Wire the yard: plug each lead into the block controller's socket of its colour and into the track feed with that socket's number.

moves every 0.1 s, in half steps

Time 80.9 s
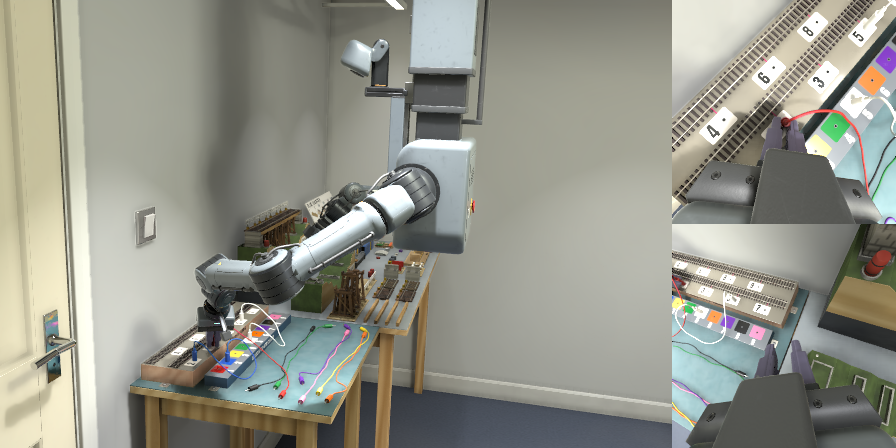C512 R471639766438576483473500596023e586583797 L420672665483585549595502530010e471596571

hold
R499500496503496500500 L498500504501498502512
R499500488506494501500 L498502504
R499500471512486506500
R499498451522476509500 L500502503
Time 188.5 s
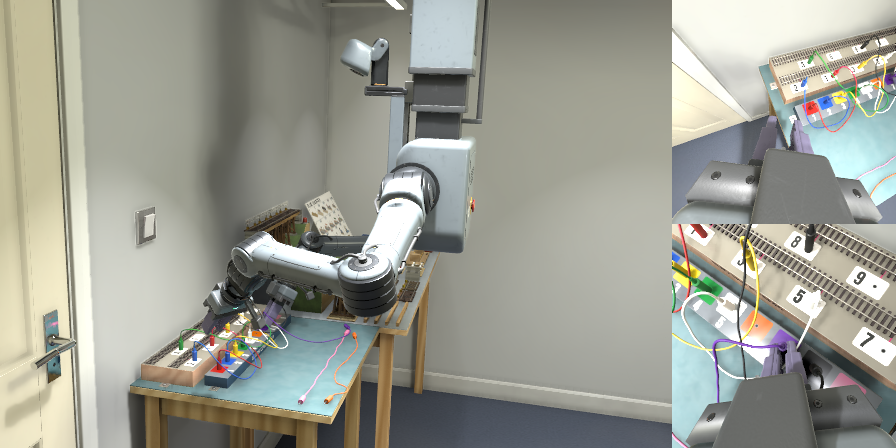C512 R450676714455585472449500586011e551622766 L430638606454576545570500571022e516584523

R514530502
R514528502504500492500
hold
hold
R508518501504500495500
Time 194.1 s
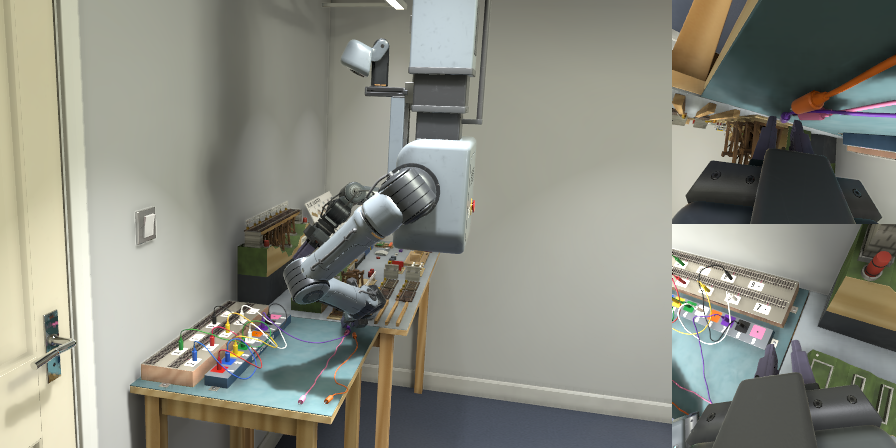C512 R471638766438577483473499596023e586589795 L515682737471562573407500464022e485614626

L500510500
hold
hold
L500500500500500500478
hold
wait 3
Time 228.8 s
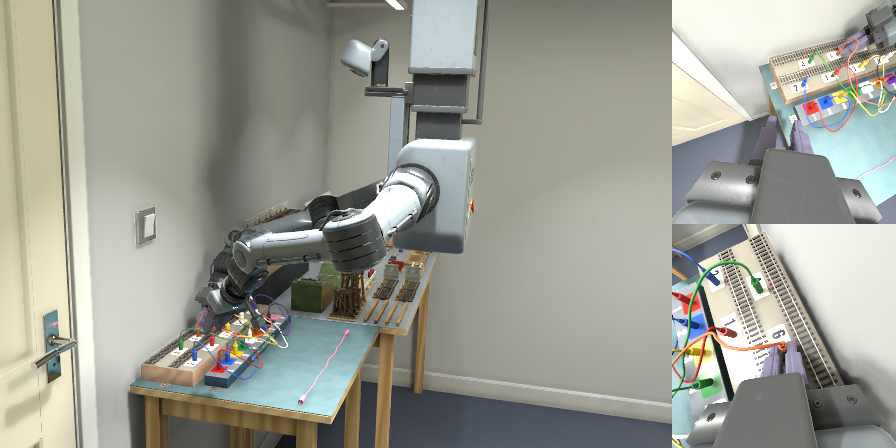C512 R407672684471579446413502549011e495590726 L430638606454577545570500571022e510564521

R500496500
hold
hold
hold
R500498500500498500512
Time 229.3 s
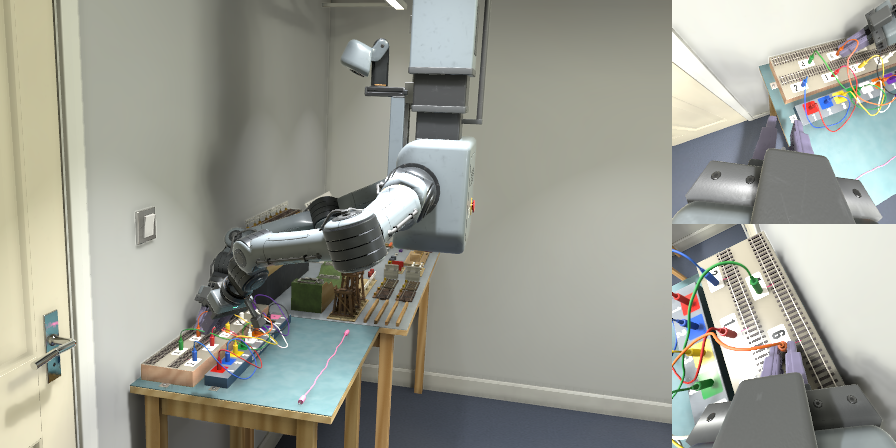C512 R407672684471579446413501549011e496591727 L430638606454577545570500571022e510564521

R500500500
hold
hold
hold
hold
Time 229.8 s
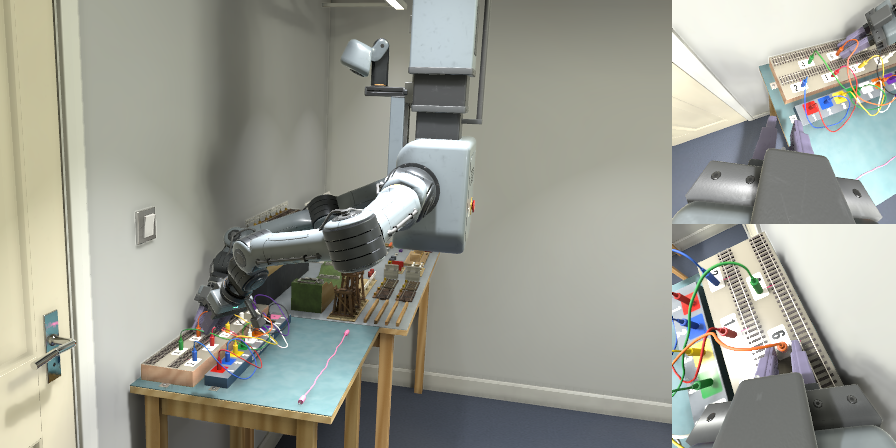C512 R406672684471579446412501548022e495590725 L430638606454577545570500571022e510564521

hold
hold
R504496502
R506488508
R513470521e528538551
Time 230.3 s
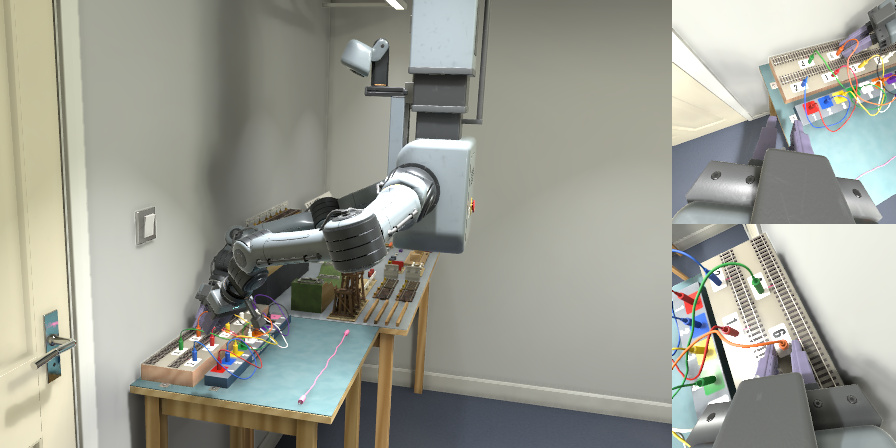C512 R408670686472579446412502548023e497592729 L430638606454577545570500571022e510564521

R517450530
R520438537
R521434529500496503500
R528444507503488510500
R534458485507480520500
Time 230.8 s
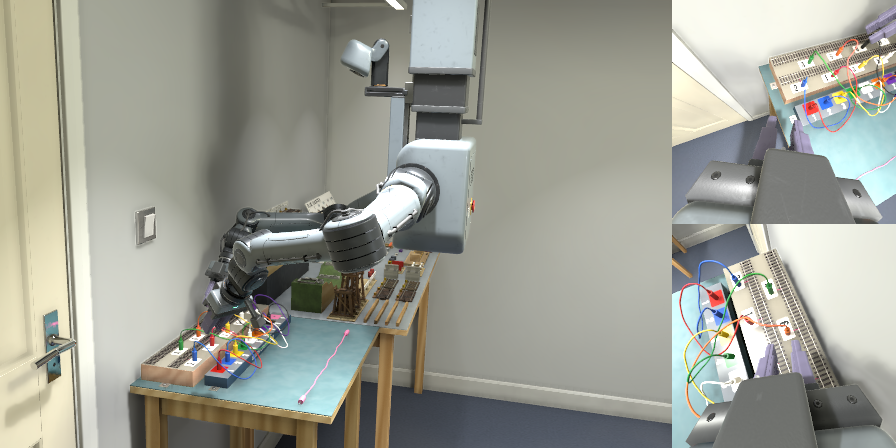C512 R414654692470579446410495543023e505600745 L430638606454577545570500571022e510564521

R546470461511468532500
R556478444516456543500
R564488435520450547500
R566494431522450551500
R568496430525448554500
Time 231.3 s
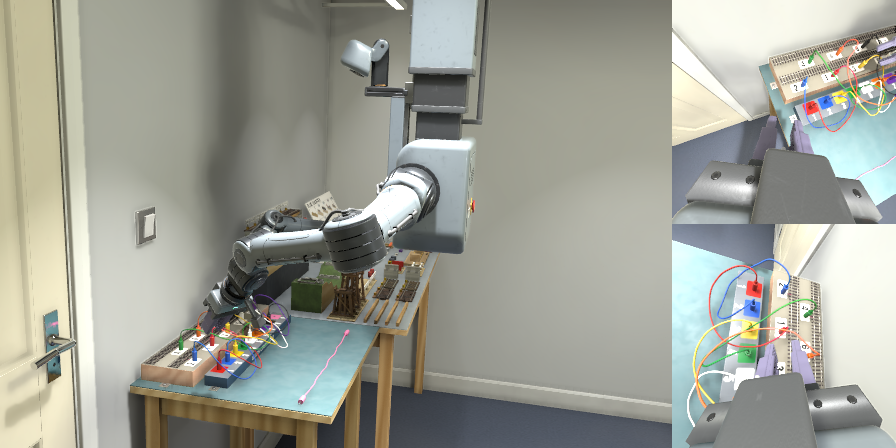C512 R430650676460573445412452498023e518611753 L430638606454577545570500571022e510564521

R571496431527446554500
R569498432529444553500
R568498430529442553500
R569498432530438555500
R571498431531436556500
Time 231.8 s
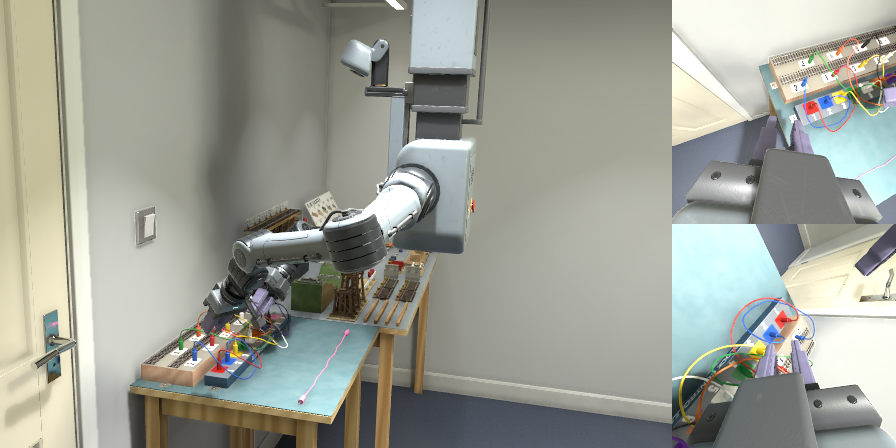C512 R450649657455567441464426443023e526615758 L430638606454577545570500571022e510564521

R569498432530434557500
R572500429529432560500
R572508429528430561500
R572520429528426561500
R572538429526424565500
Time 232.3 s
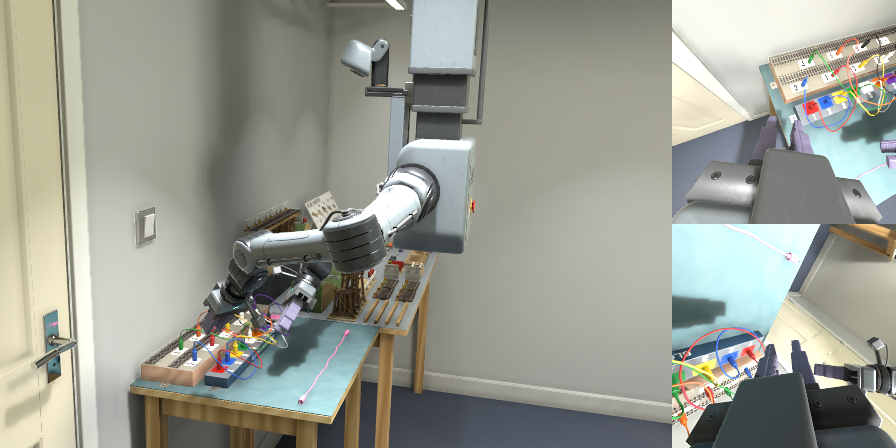C512 R470652638462559429550448430023e526614758 L430638606454577545570500571022e510564521

R573556431523424568500
R571566435519430563500
R562566442515440558500
R546556458510454545500
R531542475507470530500
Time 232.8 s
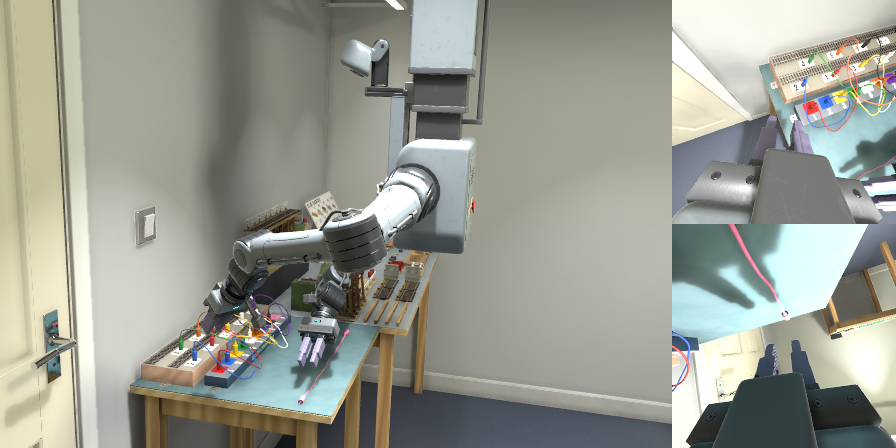C512 R487669623475554419595495468023e524617752 L430638606454577544570500571022e510564521

R513526488502484516500
R504516495
R502510499500498500500
R500506500
R500502500
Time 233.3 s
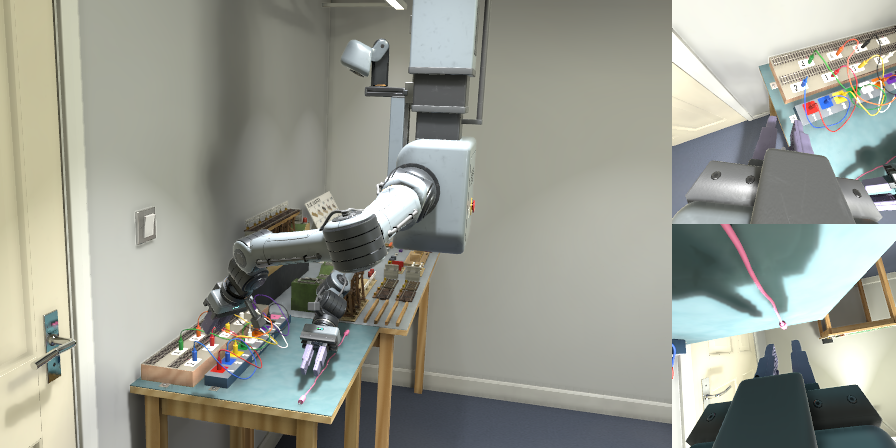C512 R488672622477553418596500472023e524618750 L430638606454577545570500571022e510564521

hold
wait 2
R499500496
R496502488
R491508472500498500500
R488516457501494502500
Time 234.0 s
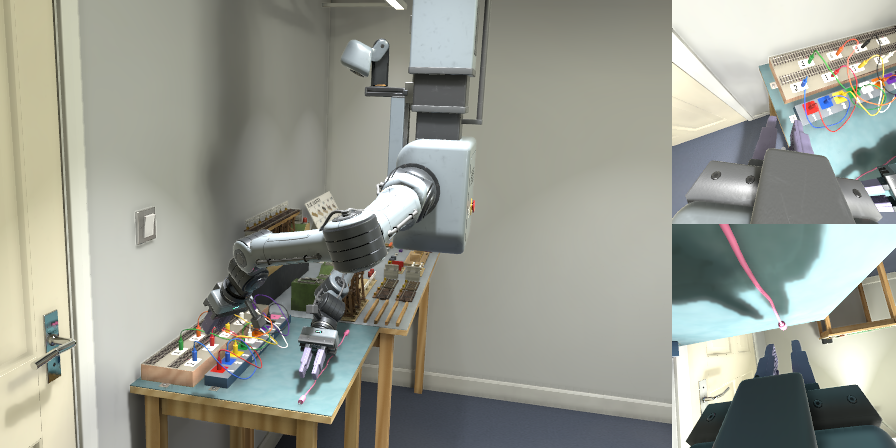C512 R487673617478553418596500474023e523618747 L430638606454577545570500571022e510564521

R486526451501494502500
R486534453500494500500
R492536469
R495532484
R499522496
